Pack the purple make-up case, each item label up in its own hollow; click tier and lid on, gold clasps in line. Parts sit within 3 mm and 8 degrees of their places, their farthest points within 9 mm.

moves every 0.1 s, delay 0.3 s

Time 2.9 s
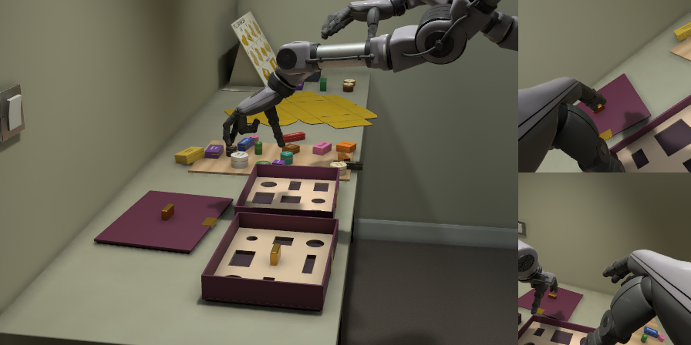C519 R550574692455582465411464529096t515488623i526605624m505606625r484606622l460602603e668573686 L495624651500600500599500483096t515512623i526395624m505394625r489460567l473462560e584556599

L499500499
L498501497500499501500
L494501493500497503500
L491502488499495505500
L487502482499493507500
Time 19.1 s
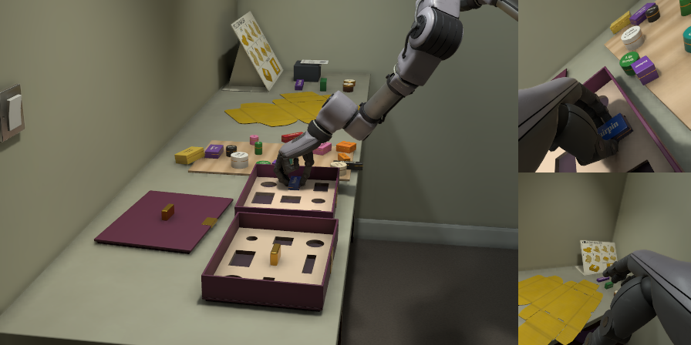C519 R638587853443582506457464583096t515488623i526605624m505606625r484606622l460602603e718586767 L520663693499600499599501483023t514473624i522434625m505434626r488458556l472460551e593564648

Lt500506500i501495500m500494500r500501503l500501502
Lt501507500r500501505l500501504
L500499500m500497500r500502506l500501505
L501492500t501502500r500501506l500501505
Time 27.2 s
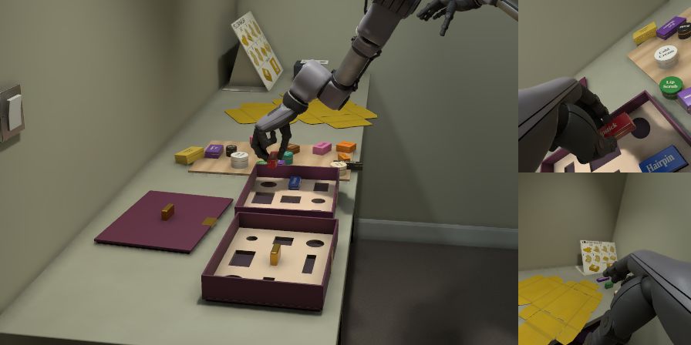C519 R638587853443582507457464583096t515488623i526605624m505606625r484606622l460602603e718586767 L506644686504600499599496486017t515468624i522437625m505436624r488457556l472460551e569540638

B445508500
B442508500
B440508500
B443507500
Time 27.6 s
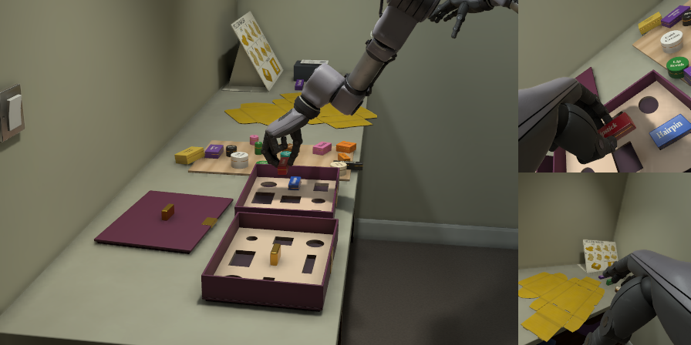C519 R646587839443582506457464583096t515488623i526605624m505606625r484606622l460602603e724586755 L514644672505600499599495486017t515468624i522437625m505436624r488457556l472460551e576540626

B452506500
B462505499
L499500501 B476504499
hold
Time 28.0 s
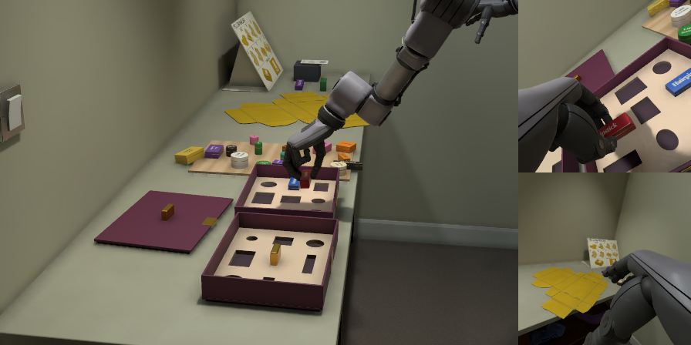C519 R657587816443582506457464583096t515488623i526605624m505606625r484606622l460602603e736586733 L526644649504600499599495486017t515468624i522437625m505436624r488457556l472460551e587540604

hold
hold
hold
hold
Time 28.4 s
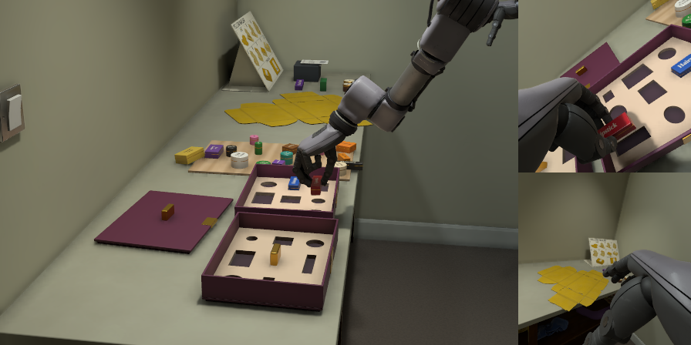C519 R662587808443582507458464583096t515488623i526605624m505606625r484606622l460602603e741586722 L530644641504600499599496485017t515468624i522437625m505436624r488457556l472460551e593540594

hold
hold
L500507499
L500514499
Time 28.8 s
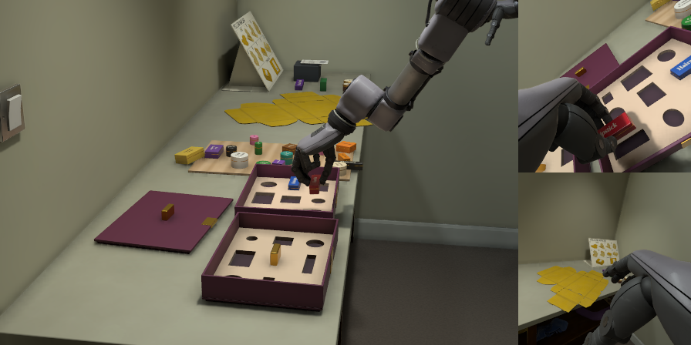C519 R661587809443582507457464583096t515488623i526605624m505606625r484606622l460602603e741586723 L529644642504600499599496485017t515468624i522437625m505436624r488457556l472460551e592540594

L501520500500499500500
L501523500
L501523500
L500519500
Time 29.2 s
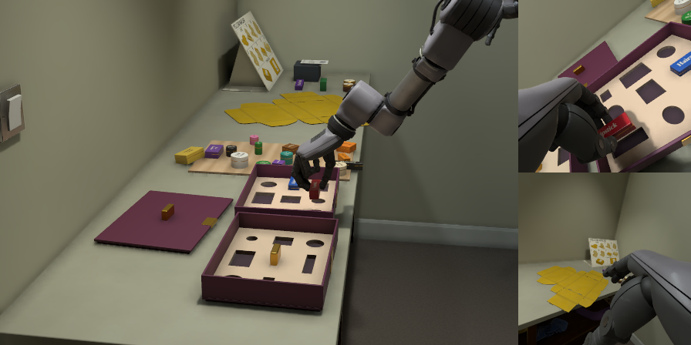C519 R661587809443582507457464583096t515488623i526605624m505606625r484606622l460602603e741586722 L529648642504600499599495485017t515468624i522437625m505436624r488457556l472460551e595544595

L500514500
L500510500
L500506500
L500503500
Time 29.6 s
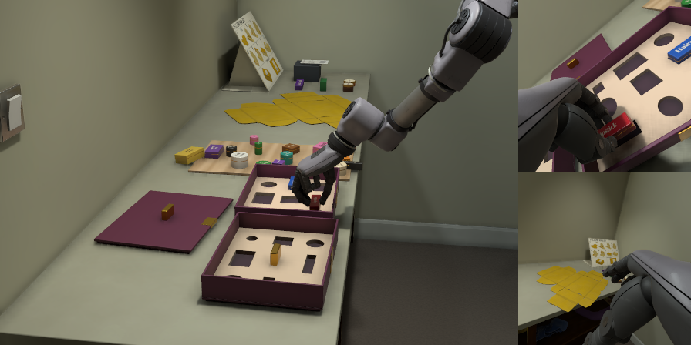C519 R661587809443582507458464583096t515488623i526605624m505606625r484606622l460602603e741586722 L530657642505600499599495486017t515468624i522437625m505436624r488457556l472460551e602556601

hold
Lt502491498i499507498
L499500500
hold
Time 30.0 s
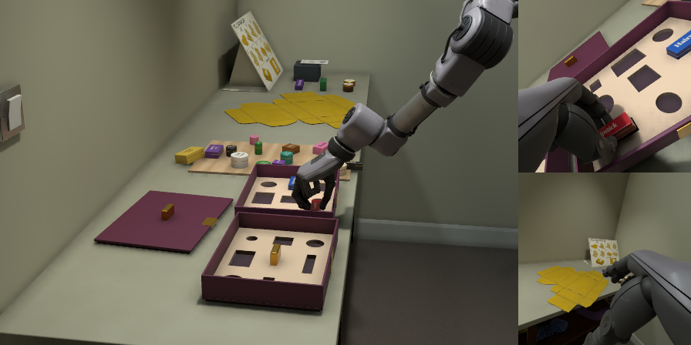C519 R661587809443582507457464583096t515488623i526605624m505606625r484606622l460602603e741586722 L530660642504600499599496486017t515468624i522437625m505436624r488457556l472460551e604559603

L500500500
L501502500501501501500
L501503500
L500504500500500501500
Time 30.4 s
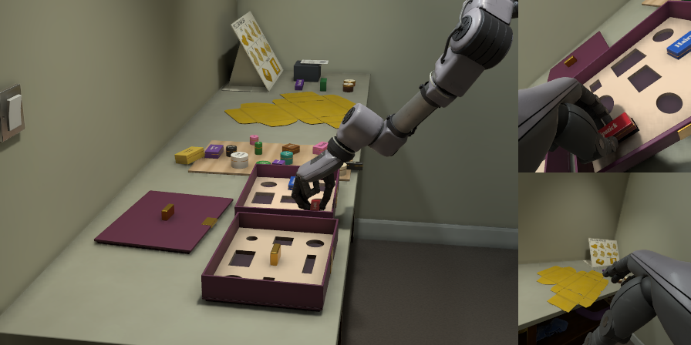C519 R661587809443582507457464583096t515488623i526605624m505606625r484606622l460602603e741586722 L529660642504600499599496486017t516469624i522437625m505437624r488457556l472460551e604559603

L499505500
L500505500
L500505500
L500503500
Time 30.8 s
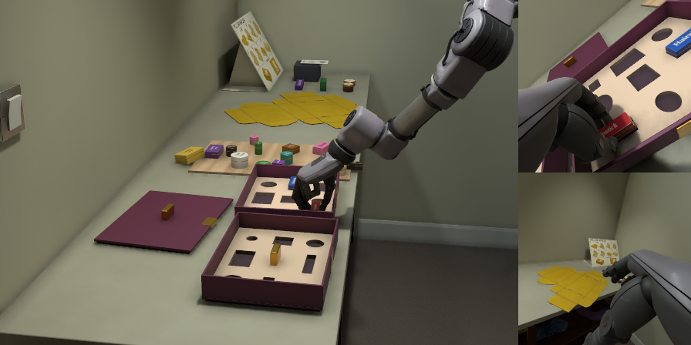C519 R661587809443582507457464583096t515488623i526605624m505606625r484606622l460602603e741586722 L529661642503600500599497485017t516469624i522437625m505437624r488457556l472460551e604560604

hold
Lt500489497
hold
hold
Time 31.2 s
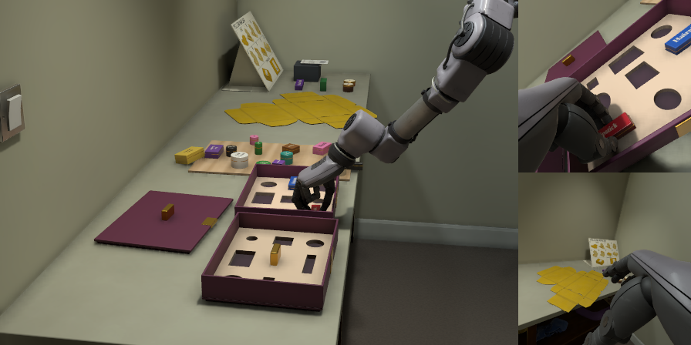C519 R661587809443582507457464583096t515488623i526605624m505606625r484606622l460602603e741586722 L530663642503600500599497485017t516469624i522437625m505437624r488457556l472460551e605562605

hold
hold
L500500501
hold
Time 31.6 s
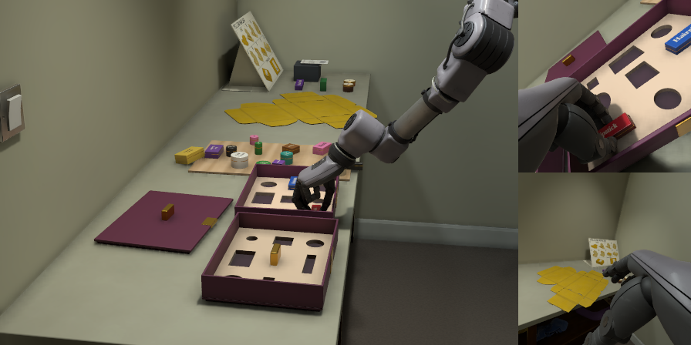C519 R661587809443582507457464583096t515488623i526605624m505606625r484606622l460602603e741586722 L530663642503600500599497485017t515469624i522438625m505437624r488457556l472460551e605562605

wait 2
L499500500t501492498i500504499m500503499
Lt500497500i500501500m500501500
L499500500t500501500i500499500m500499500
L499499500
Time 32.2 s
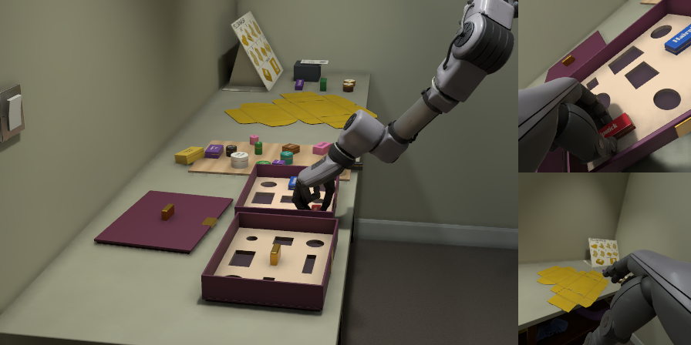C519 R661587809443582507457464583096t515488623i526605624m505606625r484606622l460602603e741586722 L530663642503600500599497485017t515469624i522438625m505437624r488457556l472460551e605562605

Lt500501500i500499500m500499500
Li500499500m500499500
Lt500503500i500497500m500497500
hold
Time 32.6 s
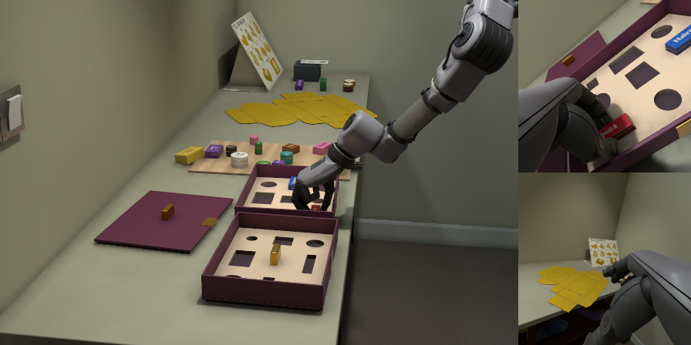C519 R661587809443582507457464583096t515488623i526605624m505606625r484606622l460602603e741586722 L529663642503600500599497486020t515471624i522436625m505436625r488457556l472460551e605562605

hold
L500493500i500499500r500501503l500501502
L501484501t500501500i500498500m500499500r500502506l501502505
L500475504500501500500t500504500i500495500m500495500r500503507l501502507
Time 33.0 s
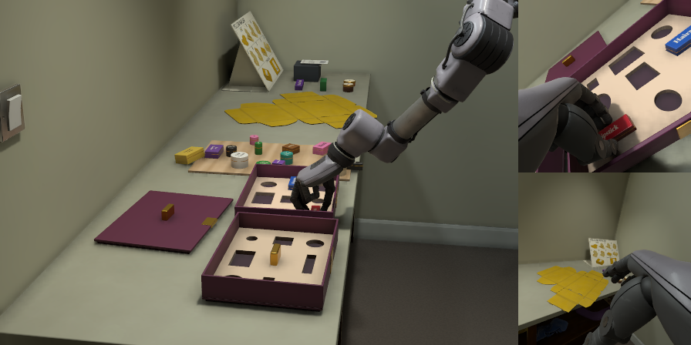C519 R661587809443582507457464583096t515488623i526605624m505606625r484606622l460602603e741586722 L529663642503600500599497485024t515473624i522434625m505434625r488457556l472460551e605562605

L501471511t500508500i501492500m500492500r500501506
L503476528500503500500t500509500i501491500m500491500r500500504l500500504
L505485544500504500500r500500503l500500502
L507494553500504500500
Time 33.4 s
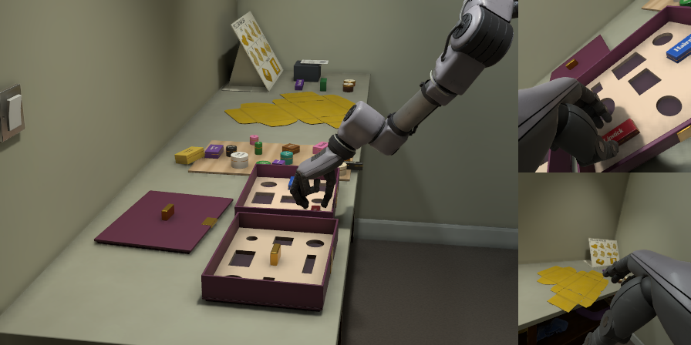C519 R661587809443582507457464583096t515488623i526605624m505606625r484606622l460602603e741586722 L529657643503600500599497485028t515475624i522431625m505432625r489460561l473462555e603557601

L507498556500505500500l500500501
L506500556500505500500
L506500555500505500500
L506500556501505501500
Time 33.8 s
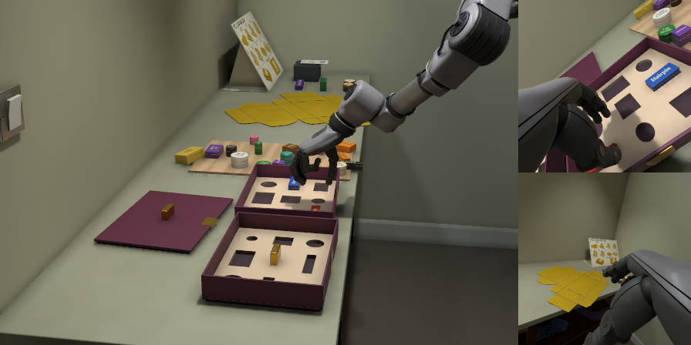C519 R661587809443582507458464583096t515488623i526605624m505606625r484606622l460602603e741586722 L531649659502600499598498480045t515483624i523423625m505423625r489460566l473462559e603559603

L506500555501505501500
L506500554500505500500
L506500554500505500500
L506500555500505501500
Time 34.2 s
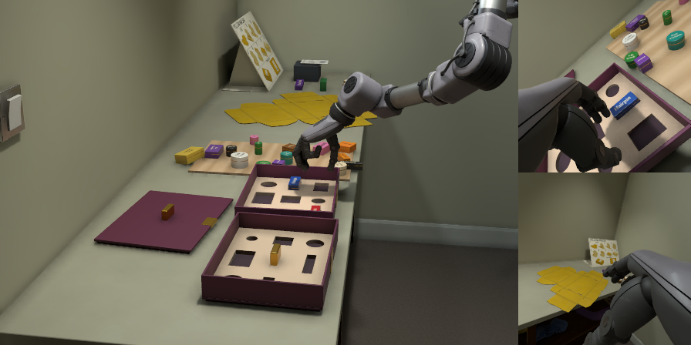C519 R661587809443582507458464583096t515488623i526605624m505606625r484606622l460602603e741586722 L534649683502600500596498473046t515484624i523422625m505423625r489460566l473462560e610575620

L506500554500505501500
L506500555500505500500
L506500555501505500500
L506500555501505501500
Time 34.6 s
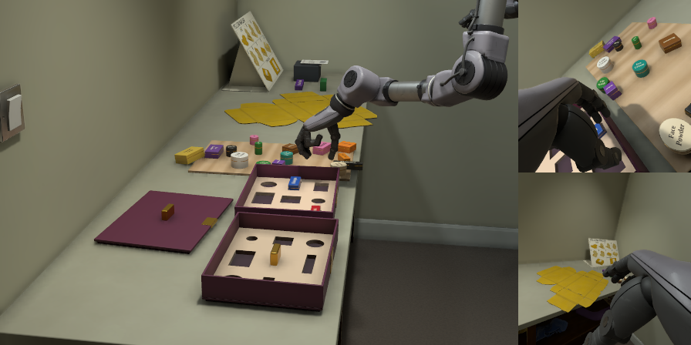C519 R661587809443582507458464583096t515488623i526605624m505606625r484606622l460602603e741586722 L537649707501600499594499466046t515484624i523422625m505423625r489460566l473462560e616585641

L506500554500505501500
L506500555500505500500
L506500555501504500500
L506501550501504501500
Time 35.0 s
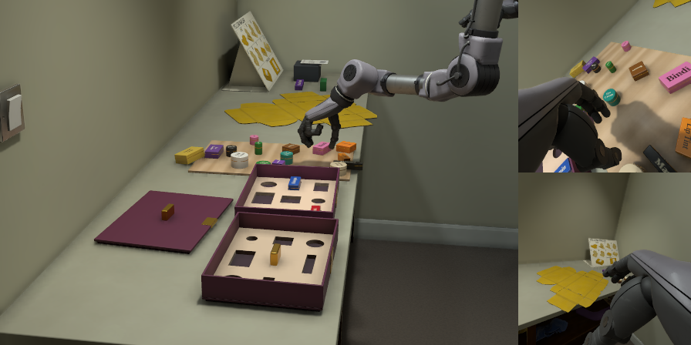C519 R661587809443582507458464583096t515488623i526605624m505606625r484606622l460602603e741586722 L540649731500600500591500459046t515484624i523422625m505423625r489460566l473462560e619589664

L505503544500504501500
L504506537500503500500
L503509529501503500500
L502512518
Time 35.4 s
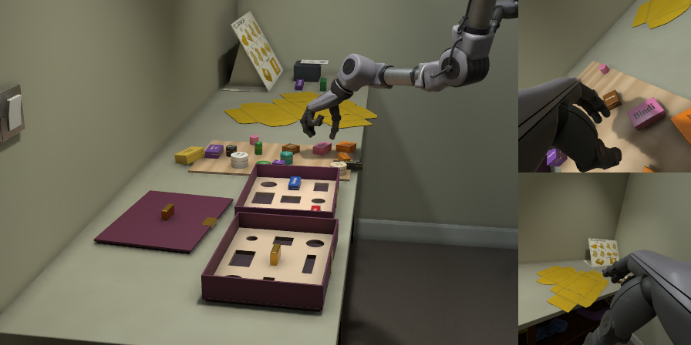C519 R661587809443582507458464583096t515488623i526605624m505606625r484606622l460602603e741586722 L542650754500600500588500453046t515484624i523422625m505423625r489460566l473462560e618587684

L501512508
L500507503500500500500
L500502501
hold
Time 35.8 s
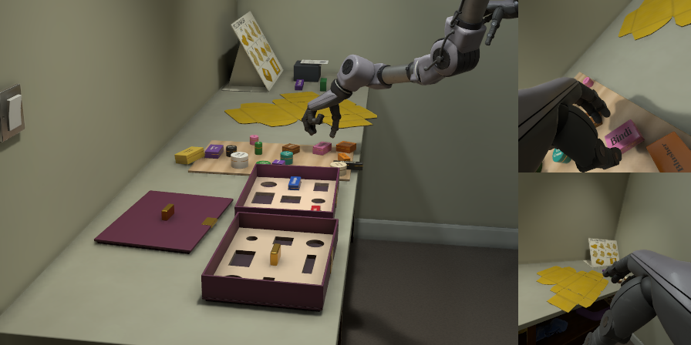C519 R661587809443582507458464583096t515488623i526605624m505606625r484606622l460602603e741586722 L544653767500600500586500449046t515484624i523422625m505423625r489460566l473462560e616583695

hold
L500506499
L500512499
L499513500
